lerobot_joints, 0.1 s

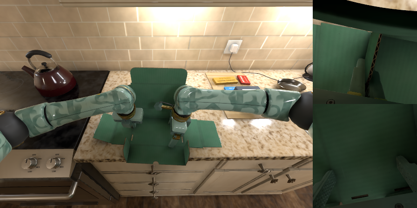R joints 82 28 -97 100 102 -82 10, 437 -64 17, 1 17 -98, 100 -5 0, 100. L joints 69 30 -82 100 88 -101 96, 479 107 17, 22 -2 -98, -9 -100 0, 3. Torso joints 386. Base. Head 0 46. Camera 127 0 511, 70 0 -71, 0 -100 0
{"right_j1.pos": 81.6, "right_j2.pos": 27.9, "right_j3.pos": -97.1, "right_j4.pos": 99.6, "right_j5.pos": 102.0, "right_j6.pos": -82.1, "right_j7.pos": 9.7, "right_grip.pos": 91, "left_j1.pos": 69.2, "left_j2.pos": 29.6, "left_j3.pos": -81.5, "left_j4.pos": 100.5, "left_j5.pos": 87.7, "left_j6.pos": -101.4, "left_j7.pos": 96.1, "left_grip.pos": 3, "t1.pos": 386.1, "forward.pos": 0.0, "left.pos": 0.0, "turn_left.pos": 0.0, "pan.pos": 0.0, "tilt.pos": 45.8}

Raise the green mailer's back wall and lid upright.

{"right_j1.pos": 84.3, "right_j2.pos": 28.6, "right_j3.pos": -97.7, "right_j4.pos": 104.5, "right_j5.pos": 101.0, "right_j6.pos": -83.9, "right_j7.pos": 14.9, "right_grip.pos": 94, "left_j1.pos": 68.1, "left_j2.pos": 28.9, "left_j3.pos": -81.5, "left_j4.pos": 98.4, "left_j5.pos": 86.6, "left_j6.pos": -99.9, "left_j7.pos": 93.9, "left_grip.pos": 3, "t1.pos": 385.3, "forward.pos": -0.1, "left.pos": -0.1, "turn_left.pos": 0.0, "pan.pos": 0.1, "tilt.pos": 45.8}
